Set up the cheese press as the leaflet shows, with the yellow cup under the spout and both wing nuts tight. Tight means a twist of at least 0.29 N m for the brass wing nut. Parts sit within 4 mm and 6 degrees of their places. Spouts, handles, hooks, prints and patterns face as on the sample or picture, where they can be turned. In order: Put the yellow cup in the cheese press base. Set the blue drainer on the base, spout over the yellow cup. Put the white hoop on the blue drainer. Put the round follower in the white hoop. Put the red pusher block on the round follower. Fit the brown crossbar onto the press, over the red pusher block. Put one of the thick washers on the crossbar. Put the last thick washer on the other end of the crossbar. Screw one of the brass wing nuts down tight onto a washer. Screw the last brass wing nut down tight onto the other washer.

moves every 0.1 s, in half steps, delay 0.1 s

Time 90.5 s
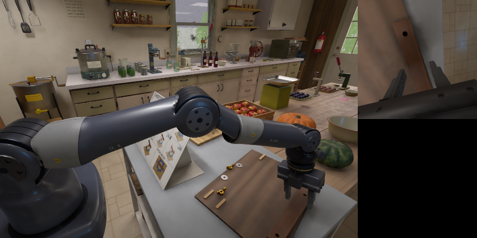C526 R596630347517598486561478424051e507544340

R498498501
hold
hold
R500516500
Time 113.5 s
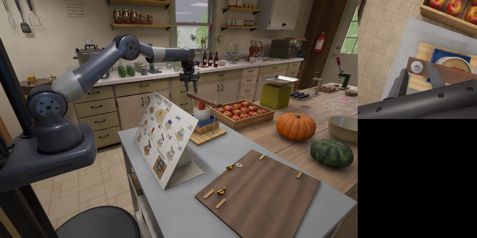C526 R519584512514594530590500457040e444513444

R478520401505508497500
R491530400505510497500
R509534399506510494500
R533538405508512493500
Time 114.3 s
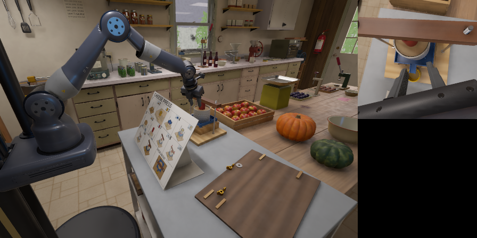C526 R526595474525590536583499444040e444498423

R539566463505506497500
R519558481503504496500
R505542493
R499520498
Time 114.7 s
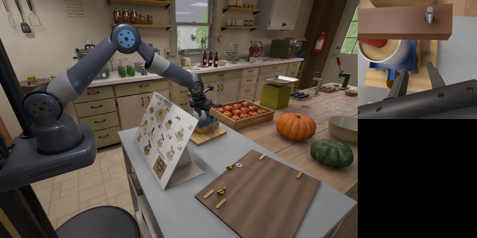C526 R535608466529588539580500440040e452507420

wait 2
R497498499
hold
R498498501
hold
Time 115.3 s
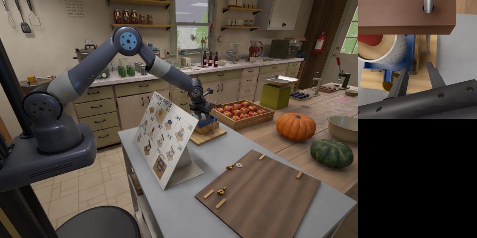C526 R535611466529588538580499440040e453509421

R498500501
R497500499
hold
hold
B500497500
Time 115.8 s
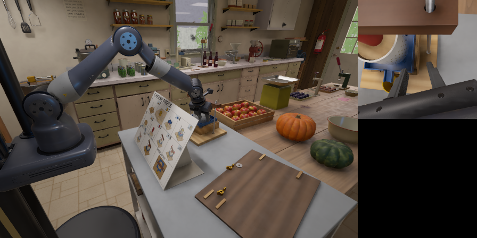C526 R535611466529588538580499440040e453509421

B500489500
B500476500
B499464500
B499454500
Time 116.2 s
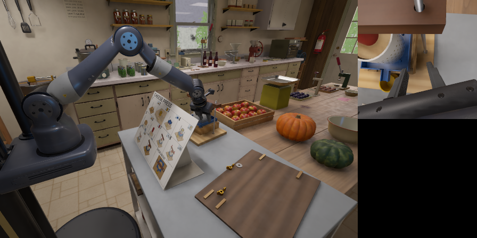C526 R537611462530588538580499440040e456509417

B499446501
B499439501
B499436500
B499436500
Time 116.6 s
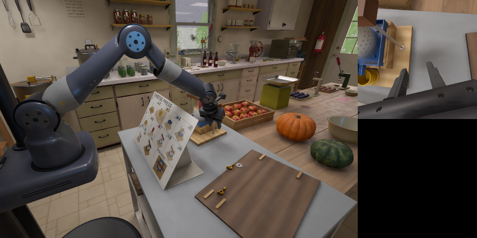C526 R547611442529588538580499440040e466509396

B499437500
B499443500
B499450500
B499459501
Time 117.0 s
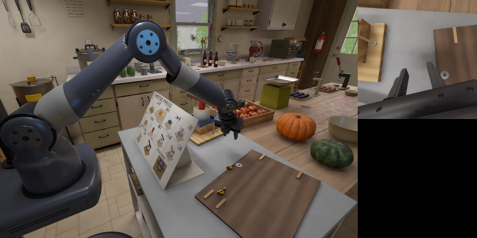C526 R560611417529588538580499440040e478509373

B500470501
B500482500
hold
hold
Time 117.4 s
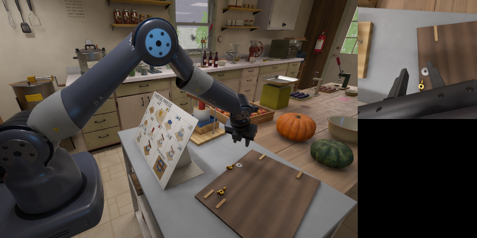C526 R567611405529588539580499440040e485509360

hold
hold
hold
R500520496
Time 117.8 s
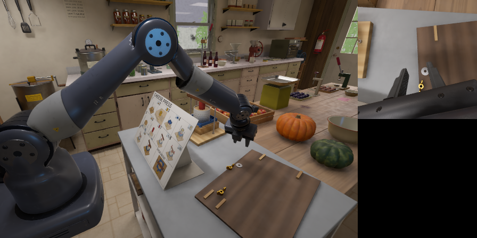C526 R566611406529588538580499440040e485509360

R502544495
R504568491
R505576488
R504566491
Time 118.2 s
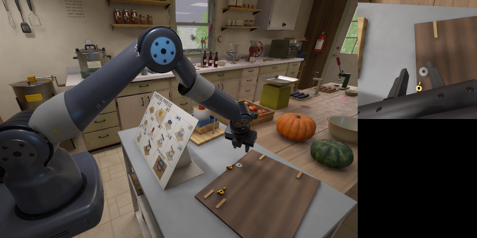C526 R567620405529588538580499441040e488514361

R502546495
R499522498
R497506499
hold
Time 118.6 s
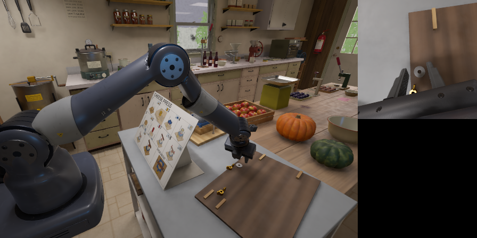C526 R568631403529588538580499440040e492521361

hold
R499516498
R499534498
R499538498
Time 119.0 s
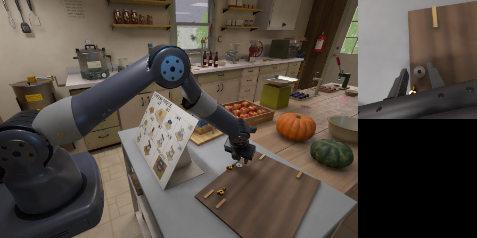C526 R567634403529588538580499440040e492522361

R500528500500502500500
R497514499
R497502499500500500500
hold
hold
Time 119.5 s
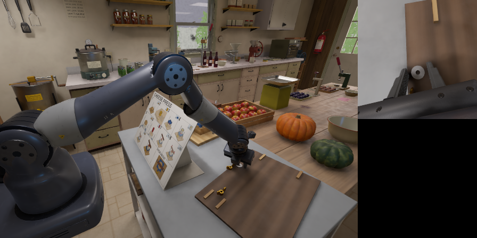C526 R568639403529588538580499440040e494527362

R497502499500500500481
hold
hold
hold
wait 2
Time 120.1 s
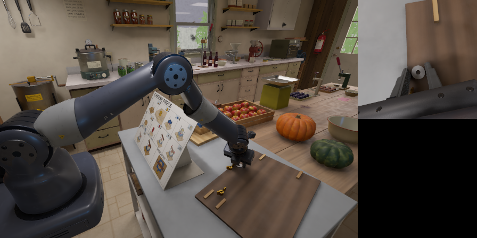C526 R567639404529588538580500440028e494527362

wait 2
R499500498
R498484501
R496464505
R491442521500498500500
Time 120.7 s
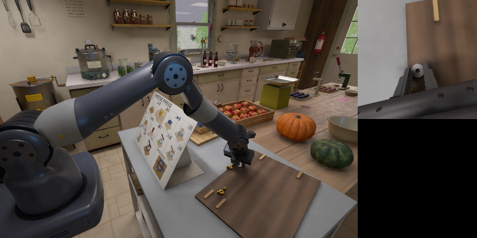C526 R567638404529588538580500440025e493526362

R485430540
R482424555500496500500
R480426563
R480426568500496500500
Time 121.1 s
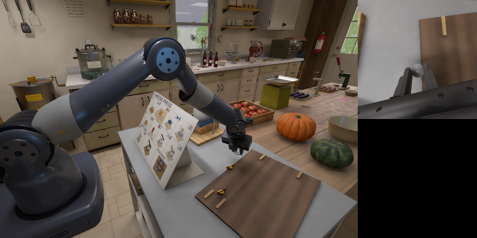C526 R565624412529588539581499441025e488517365

R478426569
R478424569500496500500
R479426566
R479424566500496500500
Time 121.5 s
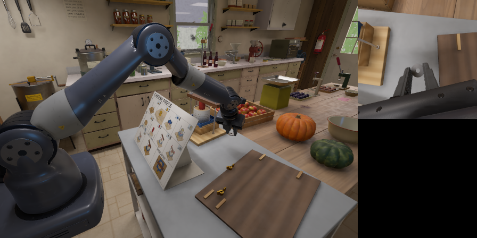C526 R561608427528588539582499443025e481510371

R478426569501496502500
R477430571500496500500
R477436574500496500500
R475444580502496499500
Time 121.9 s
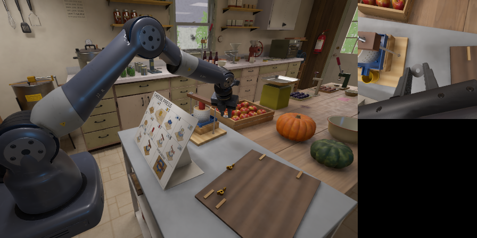C526 R556593442526588540584499446025e475506376

R476450581502494499500
R475456580
R477464571500496500500
R483486548
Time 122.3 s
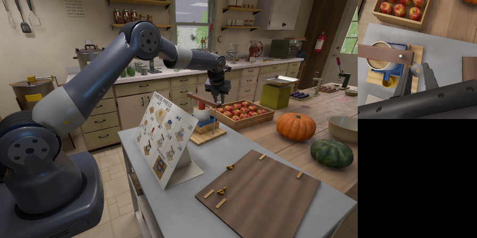C526 R551582460525588541586499448025e472509384

R489506526
R496508509
hold
hold
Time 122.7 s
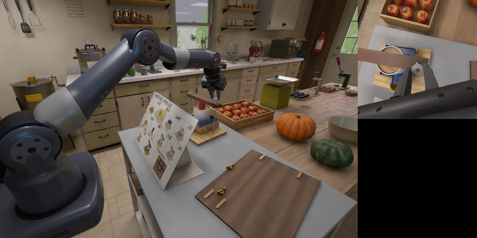C526 R548581468525588541586499449025e472513388

hold
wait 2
R502498495
hold
hold
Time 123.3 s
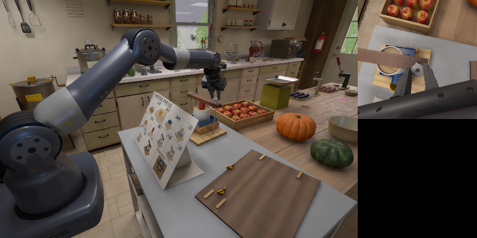C526 R549581467525588541586499449025e472513388

hold
R500498500
R502500504
R503504505
R504504507
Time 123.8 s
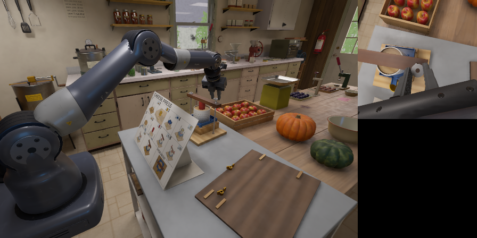C526 R549582468525588541586499449025e472513388

R504504507
R504504507
R503502505
R502504504
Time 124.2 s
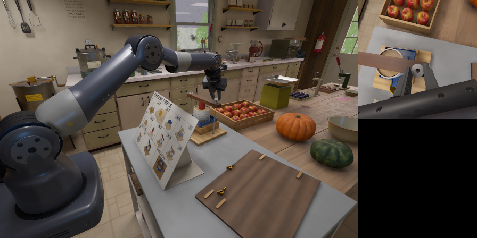C526 R550583470525588541586499449025e473517389

R500508500
R499510498
R498508496
R498508496
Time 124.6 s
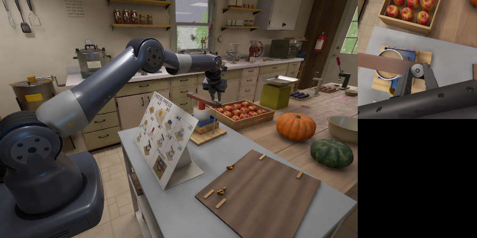C526 R550585471525588541586499449025e474518390

R499510498
R499510498
R499510498
R498506496
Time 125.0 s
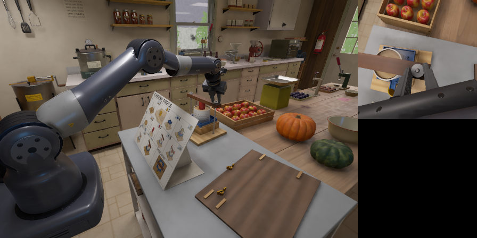C526 R550587471525588541586499449025e474519390

hold
hold
R501502497500500500515
hold
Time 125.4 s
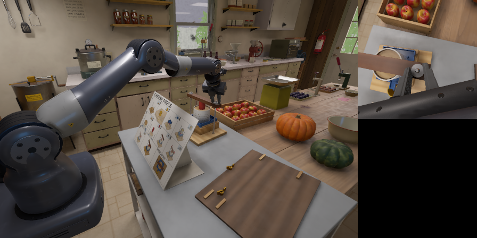C526 R550588471525588541586499449025e474519390

hold
hold
R496500497
R496482497500496500500
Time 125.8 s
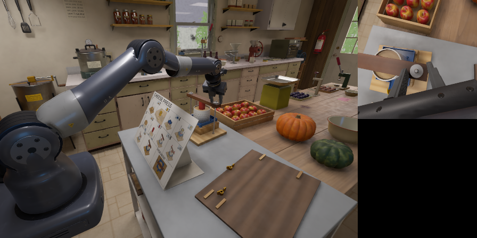C526 R551588470525588541586499449040e474519390

R498466492498492501500
R497468474496474502500
R495488457493452504491
R496510447491440505500
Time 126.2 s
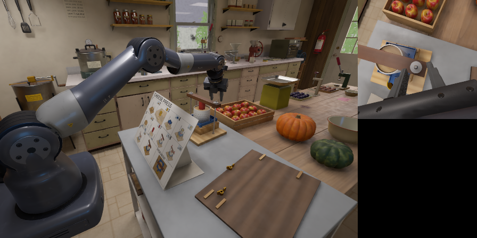C526 R550583467518589542593499462039e475518389

R497528445490438503500
R496536443489438501500
R496534443488438500500
R498534442490438499500
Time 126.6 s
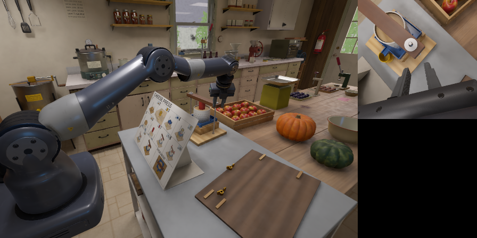C526 R550589456498592538600500507031e481524384

R498534442489438497500
R498534442491438496500
R500534441491438496500
R502534440490438494500
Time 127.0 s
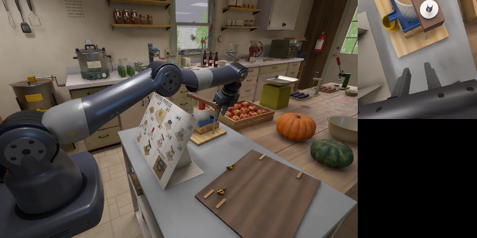C526 R550597443484595527586500552031e487535382

R500536441491438491500
R502534440493438490500
R502532442493438492500
R504534441495438491500
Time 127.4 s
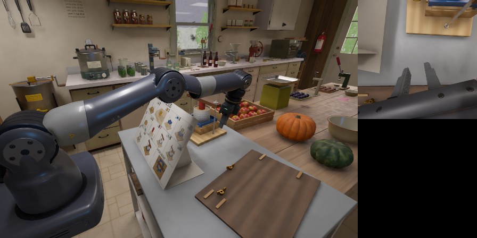C526 R551605431481597512553500585031e489539381

R505536443496438489500
R504532441496438489500
R505534443499438489500
R506534444500438488500
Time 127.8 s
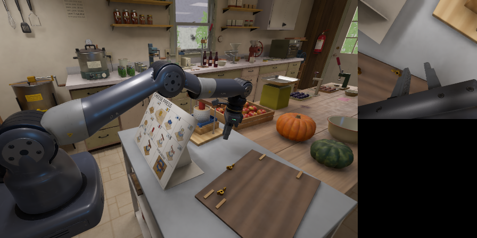C526 R552613418485599501509500600031e489534378

R506534444500438488500
R505532447500438488500
R507532446503438489500
R507532446506438490500
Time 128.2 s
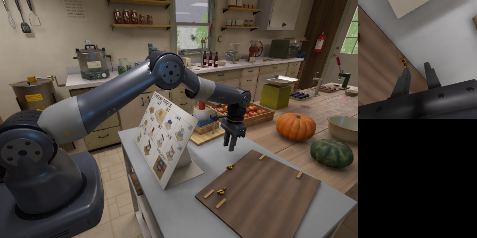C526 R554621407494600497463501593031e489527374

R505532451506442490500
R503534464503458494500
R500532479503476496500
R500520491502490499500
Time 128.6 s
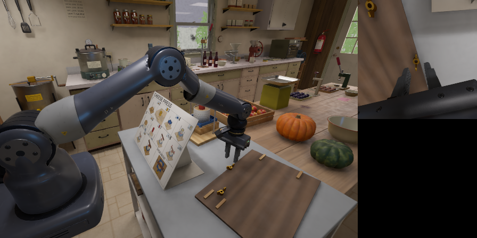C526 R555628398500600499432500573031e489523369

hold
hold
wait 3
R498498501
hold
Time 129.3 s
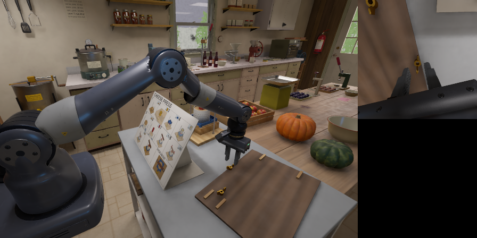C526 R555630397500600500430500571031e490524369

R498500501
hold
hold
R499510498
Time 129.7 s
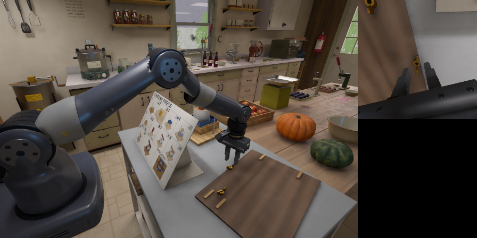C526 R555630398500600500430500571031e490524369

R498524496500502500500
R498534496
R499536498
R499530498
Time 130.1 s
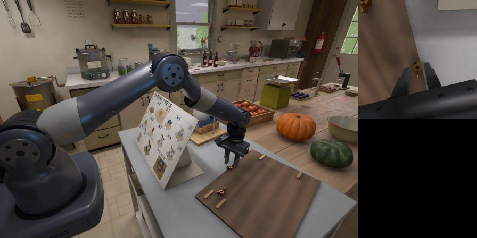C526 R555636398500600500431500572031e491527369

R500520500499500498480
hold
R497502499500500500500
hold
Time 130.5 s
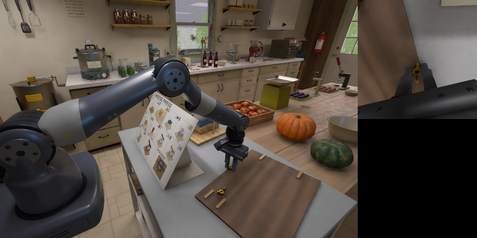C526 R555640398500600499431501572017e492531370

R499498498
hold
R499494498
R499478498500496500500
R498458501500488500500
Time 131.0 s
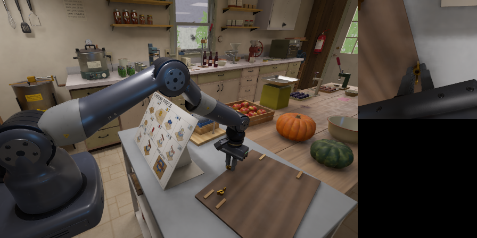C526 R555639398500600499430501572015e492531370

R500438504500466500500
R499426507500444500500
R500428509500430500500
R500432509500424500500
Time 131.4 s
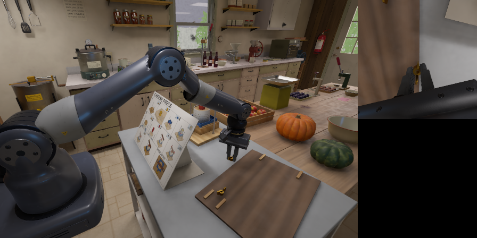C526 R555626399500600499412501547015e489523369

R500434509500424500500
R500434509500424500500
R500434509501424502500
R500434509501422502500
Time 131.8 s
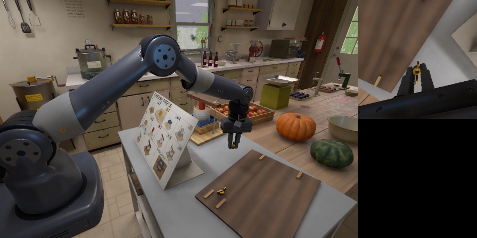C526 R556612401500600499400500492015e486517369

R500434509500420500500
R499434510500422500500
R500434509500422500500
R500434509500424500500
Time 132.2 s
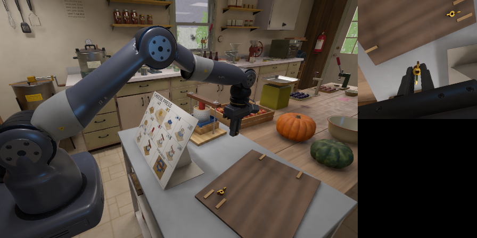C526 R556597404500600499422500438015e484512369

R500434509500422500500
R500434509500424500500
R500434509500422500500
R500438509500426500500
